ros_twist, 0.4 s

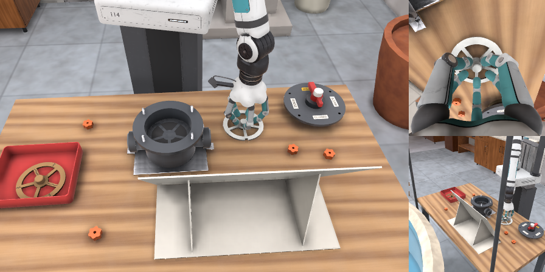R 299 353 33, 0 0 -100, -56 83 0, 37, tips 0 -26 147, 25 -8 146, 16 21 147, -16 21 147, -25 -8 147. Camera 969 345 724, -64 -11 -76, -17 99 1

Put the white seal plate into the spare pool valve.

twist: {linear: {x: 0.001, y: -0.001, z: -0.026}, angular: {x: 0.00, y: 0.00, z: 0.00}}
gripper: {position: 0.017}
thumb: {thumb_x: 0.000, thumb_y: 0.029, thumb_z: 0.000}
index: {index_x: -0.028, index_y: 0.009, index_z: -0.002}
middle: {middle_x: -0.016, middle_y: -0.023, middle_z: 0.000}
ring: {ring_x: 0.017, ring_y: -0.022, ring_z: 0.000}
little: {little_x: 0.027, little_y: 0.009, little_z: 0.000}
